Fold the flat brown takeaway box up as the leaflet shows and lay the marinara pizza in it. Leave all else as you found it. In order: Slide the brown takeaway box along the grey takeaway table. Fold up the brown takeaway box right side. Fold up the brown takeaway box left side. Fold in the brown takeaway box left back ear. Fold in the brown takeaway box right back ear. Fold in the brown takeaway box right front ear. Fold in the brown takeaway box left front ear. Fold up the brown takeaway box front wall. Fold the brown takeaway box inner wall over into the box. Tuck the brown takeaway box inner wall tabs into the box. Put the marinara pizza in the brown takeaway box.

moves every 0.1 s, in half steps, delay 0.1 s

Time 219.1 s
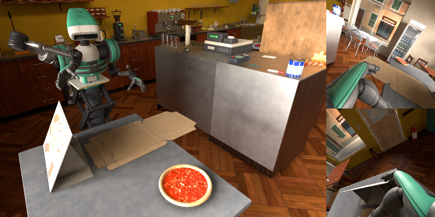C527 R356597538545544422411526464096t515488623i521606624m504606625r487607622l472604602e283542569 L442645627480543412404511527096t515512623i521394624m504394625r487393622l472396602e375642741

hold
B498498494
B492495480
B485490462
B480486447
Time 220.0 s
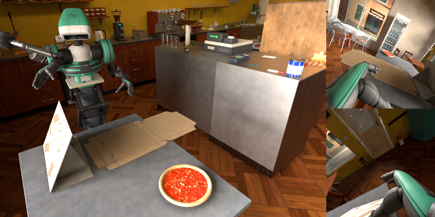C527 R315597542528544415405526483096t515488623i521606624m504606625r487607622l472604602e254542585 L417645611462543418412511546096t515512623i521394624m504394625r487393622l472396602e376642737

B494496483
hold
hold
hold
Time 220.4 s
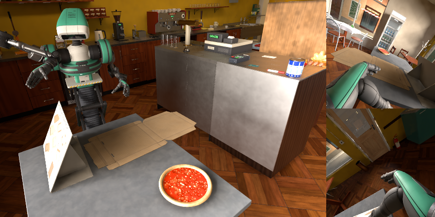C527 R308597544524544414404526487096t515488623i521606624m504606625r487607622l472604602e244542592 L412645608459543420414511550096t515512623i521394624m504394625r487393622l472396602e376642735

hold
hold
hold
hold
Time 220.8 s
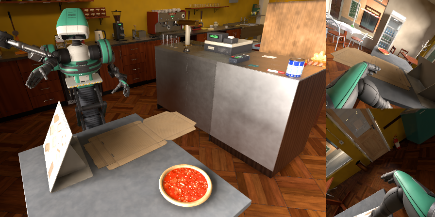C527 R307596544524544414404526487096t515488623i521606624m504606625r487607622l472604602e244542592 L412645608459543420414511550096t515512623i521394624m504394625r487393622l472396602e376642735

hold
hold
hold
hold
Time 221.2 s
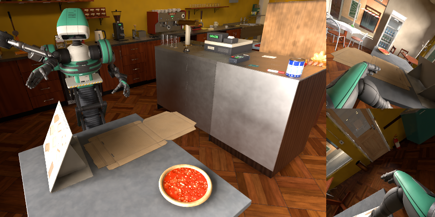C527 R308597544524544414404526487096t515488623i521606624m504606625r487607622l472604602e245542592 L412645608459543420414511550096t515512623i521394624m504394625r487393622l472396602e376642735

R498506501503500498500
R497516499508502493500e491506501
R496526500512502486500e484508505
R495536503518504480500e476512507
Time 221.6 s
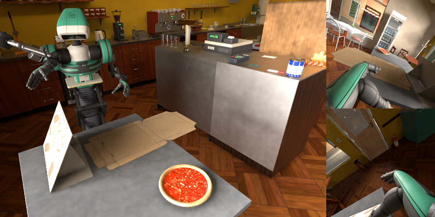C527 R307599544525546415405530489096t515488623i521606624m504606625r487607622l472604602e244543592 L412645608459543420414511550096t515512623i521394624m504394625r487393622l472396602e376642735

R494546506526506473500e471518510
R499556510532506467500e465524512
R507560515534508459500e461530512
R514564524538510451500e459538513
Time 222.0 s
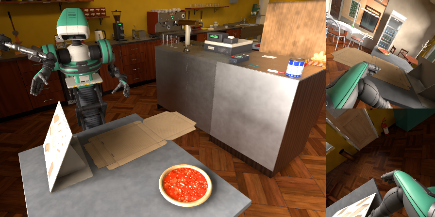C527 R307610546532556424414550500096t515488623i521606624m504606625r487607622l472604602e238546593 L412645608459543420414511550096t515512623i521394624m504394625r487393622l472396602e376642735

R526564531542512442500e455544515
R540560536544512434500e454552516
R557548541546516426500e455560515
R573532545549518419500e459568513
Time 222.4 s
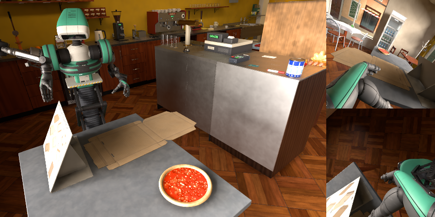C527 R315623553551558437444578526096t515488623i521606624m504606625r488607622l472604602e229555596 L412645608459543420414511550096t515512623i521394624m504394625r487393622l472396602e376642735

R585512545553522413500e462576514
R594490539556526406500e469584511
R598468532556528403500e476592507
R596446520557532401500e485596502
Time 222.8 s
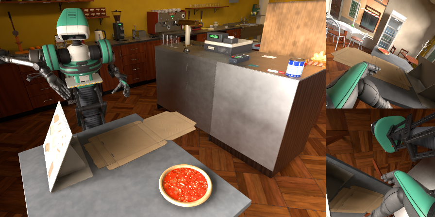C527 R333623562573540444505578562096t515488623i521606624m504606625r488607622l472604602e222569599 L412645608459543420414511550096t515512623i521394624m504394625r487393622l472396602e376642735

R586430504561536400500e495598503
R574420488565538403500e503602498
R562422475567538406500e516608492
R551428465570540411500
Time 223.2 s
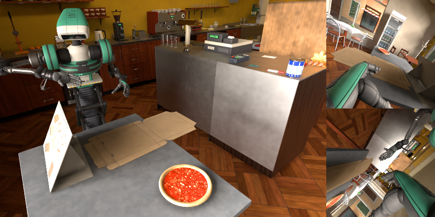C527 R350608562575514435562520576096t515488623i521606624m504606625r488607622l472604602e220588599 L412645608459543420414511550096t515512623i521394624m504394625r487393622l472396602e376642735

R538450459573540419500
R531468458575538427500e546594484
R527492460577538438500e555590483
R530516468579534448500e560578480
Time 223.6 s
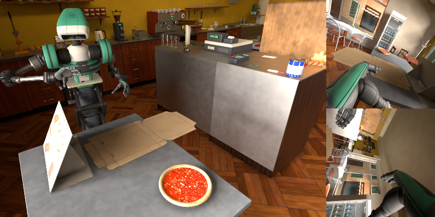C527 R357599552560515422571446545096t515488623i521606624m504606625r488607622l472604602e227606596 L412645608459543420414511550096t515512623i521394624m504394625r487393622l472396602e376642735

R535536481576530459500e565566480
R538554498573528470500e569556479
R541564515569524479500e569546479
R544570530564520487500e569538479
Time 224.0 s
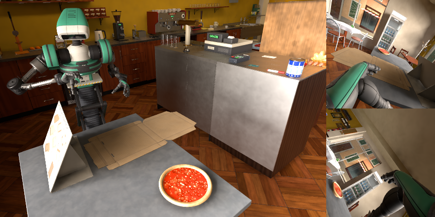C527 R364608549550543425557418492096t515488623i521606624m504606625r488607622l472604602e240620592 L412645608459543420414511550096t515512623i521394624m504394625r487393622l472396602e376642735

R544570542558516496500e568530480
R540566551551512504500e566524482
R534562557545508508500e560518483
R528554558538506510500e555512486
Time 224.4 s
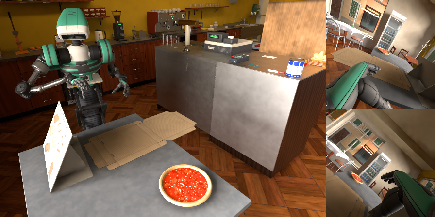C527 R373625561543571445552430451096t515488623i521606624m504606625r488607622l472604602e257628587 L412645608459543420414511550096t515512623i521394624m504394625r487393622l472396602e376642735

R522546557532506511500e548508487
R516538551526504512500e543504490
R511532542519502512500e534502491
R508524533515502510500e525502495
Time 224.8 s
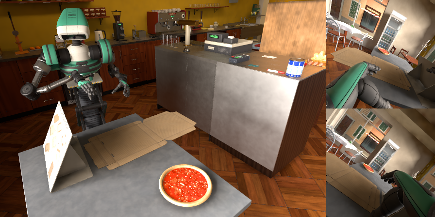C527 R377634571536583457555444438096t515488623i521606624m504606625r488607622l472604602e264629585 L412645608459543420414511550096t515512623i521394624m504394625r487393622l472396602e376642735

R504514523509500507500e519502496
R501508513505500504500e508500498
hold
R500498500
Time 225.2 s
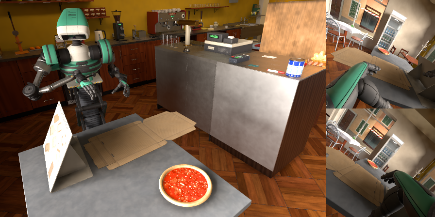C527 R377637575533587462557450434096t515488623i521606624m504606625r488607622l472604602e268630584 L412645608459543420414511550096t515512623i521394624m504394625r487393622l472396602e376642735

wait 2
Lt501500500i500499500
Lt524485503i501491496m500495499r500499500
Lt552455494i502480490m500483497r499490497l499497498
Lt558426475i505465475m500470490r498479491l496495496
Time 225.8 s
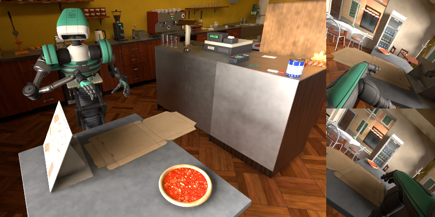C527 R377637575533587462557450434096t515488623i521606624m504606625r488607622l472604602e268630584 L412645608459543420414511550096t528505625i521391623m504391625r487392621l472396602e376642735

Lt530411456i505468475m500462481r496475486l491488490
Lt495425457i504481483m500476486r496474481l489482483
Lt481455472m501487489
Lt483480489i500498497m501493493r499490491l496491490
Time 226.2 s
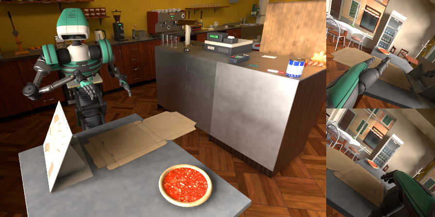C527 R377637575533587462557450434096t515488623i521606624m504606625r488607622l472604602e268630584 L412645608459543420414511550038t571408580i527358599m504353608r483362604l463383592e376642735

Lt490493497r499496495l498497496
R500502500e501510506 L500502500t494497499l499498497
R500514500e502548527 L500514500t497498499l499498497e500510500
R500534500e507588547 L500532500t498499500e503524501
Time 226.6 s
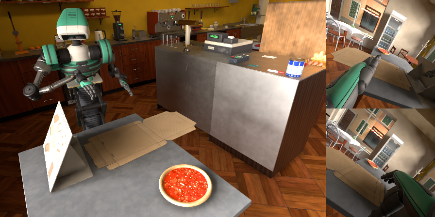C527 R377637575533587462557450435096t515488623i521606624m504606625r488607622l472604602e268630585 L412646608459543420414511550030t556396575i526357597m505347602r482356598l461379588e376642735

R499552498501500502500e509610558 L500548500501500502500e504534502
R501558497e512610563 L502556499t501500500e507536503
R501552497e512598558 L502560496503500501500t499500500e505536501
R498546501e512586551 L501562497e504536500
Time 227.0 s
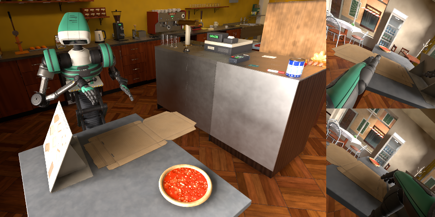C527 R377648575532587463557451434096t515488623i521606624m504606625r488607622l472604602e270650596 L413656608458543420414510550030t557396574i526356597m505347602r482355597l461379588e377648736

R498538501e517582548 L500560500504500502500t497499500e503536498
R498530501e525582550 L500552500504500502500t501500500e501538497
Re531568551 L502530499504500502500t500499500e500532496
Re522536540 Lt502501500
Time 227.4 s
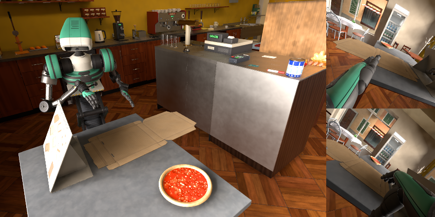C527 R377656575532587463557451434096t515488623i521606624m504606625r488607622l472604602e273668607 L412669608458545421414507551029t556396574i526356597m505347602r482355597l461379588e377656736

hold
R499498503 Lt499500500
Lt499500500
hold
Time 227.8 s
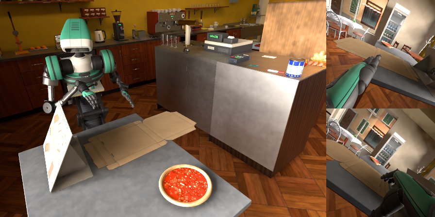C527 R377655575532587462557450435096t515488623i521606624m504606625r488607622l472604602e276672612 L413668608457545421414507551030t556396574i526356597m505347602r482355597l461379588e377658735

L517500478505504497500
L543496447513510490500
L551492434520512486500
L539492444523514484500
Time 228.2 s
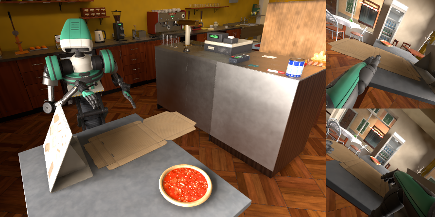C527 R377655575532587462557450434096t515488623i521606624m504606625r488607622l472604602e276672612 L418668601456551426417508555030t555396574i526356597m505347602r482355597l461379588e384662729

L518492464525514483500
R498500501499500498500 L502490476526516482500
L498490478526516482500
R500500500 L505490474525516480500
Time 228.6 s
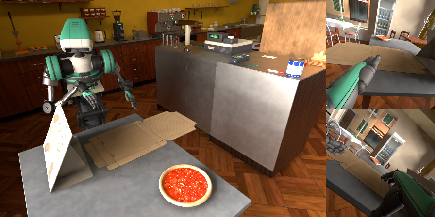C527 R377655575533586462557450435096t515488623i521606624m504606625r488607622l472604602e276672612 L421667594456568442424506565030t555396574i526356597m505347602r482355597l461379588e401667716

L513492464524516481500
L519492458525516483500
L523492453526516482500
L525490452526516482500
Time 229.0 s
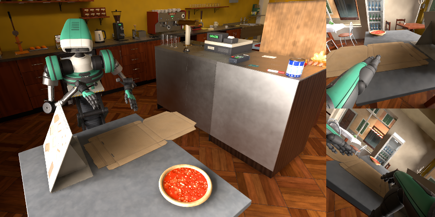C527 R377655575533586462557450435096t515488623i521606624m504606625r488607622l472604602e276672612 L424666587460583461433503574030t555396574i526356597m505347602r482355597l461379588e417665703

L523490453525516483500
L523490453525516483500
L523492453524516481500
L523492453524516481500
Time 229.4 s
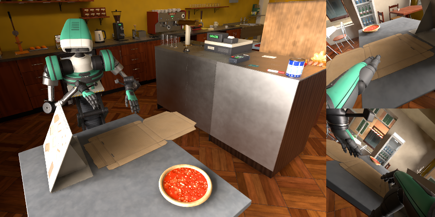C527 R377655575533586462557450435096t515488623i521606624m504606625r488607622l472604602e276672612 L430664576469594484443495582030t555396574i526356597m505347602r482355597l461379588e431657680

L522492452524516481500
L522490452524516481500
L522494454525514483500
L522498454523514484500
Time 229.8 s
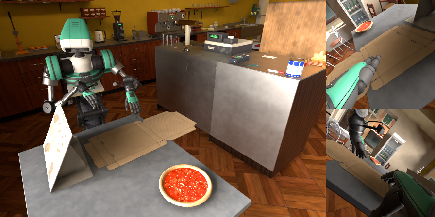C527 R377655575533586462557450435096t515488623i521606624m504606625r488607622l472604602e276672612 L435663568479598502451487586030t555396574i526356597m505347602r482355597l461379588e434651667

L519510458519514484500
L518524464515512486500
L516550472511506491500
L511572479504502495500
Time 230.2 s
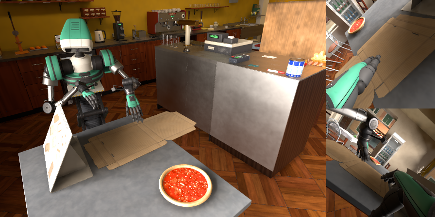C527 R377655575533586462557450435096t515488623i521606624m504606625r488607622l472604602e276672612 L440668560490598519457479588030t555396574i526356597m505347602r482355597l460379588e433644653

L507566489
L502534496499500498500
Ll499497497
hold
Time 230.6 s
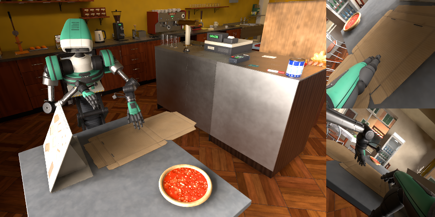C527 R377655575533587462557450435096t515488623i521606624m504606625r488607622l472604602e276672612 L441677558491598519458479588030t555396574i526356597m505347602r482355597l460379587e431646653

hold
L500512500l500500499
L500528500l500501501
L497540499
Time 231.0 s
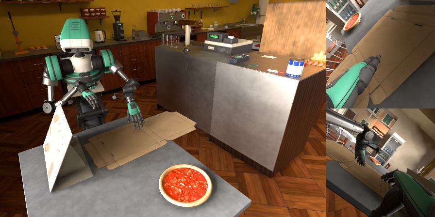C527 R377655575533586462557450435096t515488623i521606624m504606625r488607622l472604602e276672612 L441679558491598519457479588030t555396574i526356597m505347602r482355597l460377585e431646653

L496542500
L496536500m500500499
L499532503m500501501
L498522508
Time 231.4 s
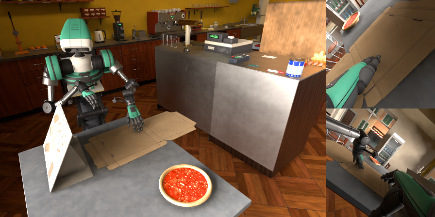C527 R377655576533586462557450435096t515488623i521606624m504606625r488607622l472604602e276672612 L440685558493598516457482588032t555396574i526356597m504342596r482355597l460377585e430649655

L493516520
L487516533m501505507r501500501
L482516544i500502502
L476516554i500503503m501508511
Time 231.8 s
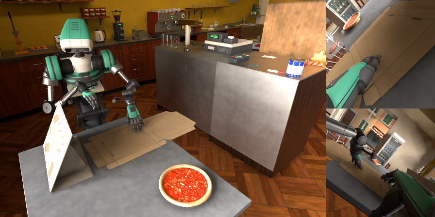C527 R377655575533587462557450435096t515488623i521606624m504606625r488607622l472604602e276672612 L439686562493599515457483589034t555396574i527354594m504339592r482353594l460377585e430651659

L473516563i500504504m501510513r500503504
L471516569i500503504m500511514
L470518571m500513515
L469518572511500507500i500503504m500513515
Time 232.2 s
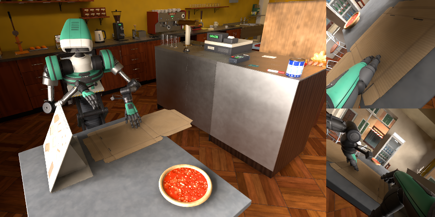C527 R377655575533586462557450435096t515488623i521606624m504606625r488607622l472604602e276672612 L434686573494599514457485589034t555396574i527355595m505340593r482353595l460377585e432654669

L470520574i500504504m500516518
L469520572i500504504m500517519r500503503
L470520574m500518519
L470522574i500504505m500518519r500503503
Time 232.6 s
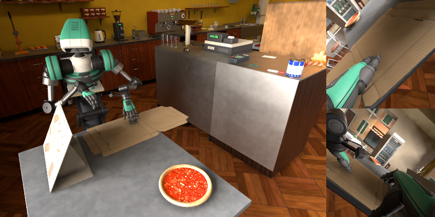C527 R377655575533586462557450435096t515488623i521606624m504606625r488607622l472604602e276672612 L428686587494599513457486589032t555396574i527357596m505342595r482354596l460377585e433655682

L470522574m500519519r500504504
L469522572m500520520r500504504
L470522574i500503503m500521520r500504504
L470522574m500521520r500504504
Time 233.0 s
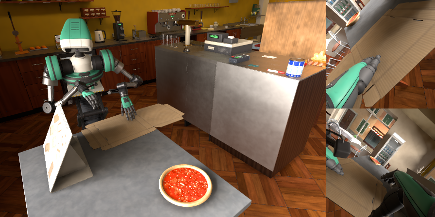C527 R377655575533586462557450435096t515488623i521606624m504606625r488607622l472604602e276672612 L422686600495599512457487589031t555396574i527357598m505343597r483356598l460377585e434654695

L468522575i500502502m500522521r500504504
L476522561r500503503
Lm500520519r500502503
L496522516i500501501m500521520
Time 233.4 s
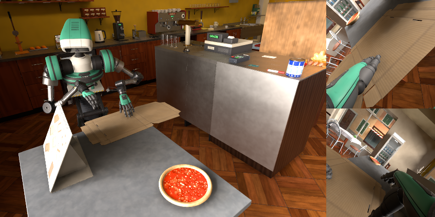C527 R377655575533586462557450435096t515488623i521606624m504606625r488607622l472604602e276672612 L417686611495599512457487590031t555396574i527358598m505344598r483357598l460377585e435649707

hold
Li499500501
R509518499502504503500 L500498507m499522521
R522546498506508506500 L503458501m499523522r499502502
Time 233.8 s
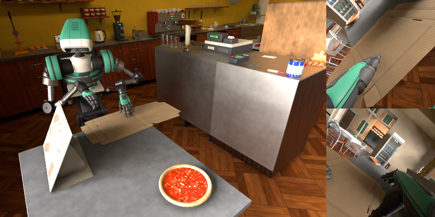C527 R377655575533586462556450435096t515488623i521606624m504606625r488607622l472604602e276672612 L417686611495599512457487589031t555396574i527357598m505343598r483356598l460377585e435649708

R528566497509512507500 L513446476511500510500i500500499m500523521r499500500
R530572496509512507500 L526460442502502511500m500515511r500498497
R522554498508508505500 L535482414493504509500i500500499m500490492r500497497
R510526501504504502500 L539496402489506509500i500501500m500481484
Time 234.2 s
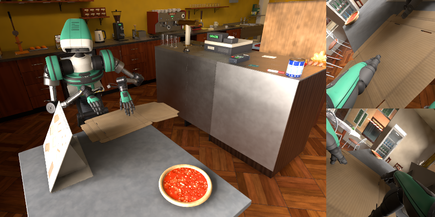C527 R383670575525590465553457427096t515488623i521606624m504606625r488607622l472604602e281674616 L422677601489598514459483590019t555396574i526360601m504366619r482356598l460377585e436651695

L540502399488506507500i501497496m500482484
L540504399485504507500m500491490
L540506399484504505500
L542506398483504506500
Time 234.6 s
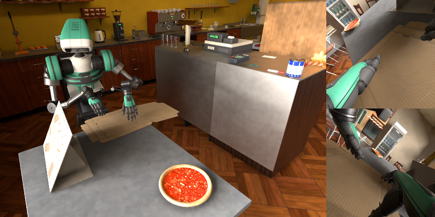C527 R383670575525590465553457427096t515488623i521606624m504606625r488607622l472604602e281674617 L429677582484599507463488592027t555396574i527360601m504348603r482355598l460377585e435653684

L543506397483506506500i500497496
L544506399483506506500
L542506398484504505500
L542504398484502505500i500501500
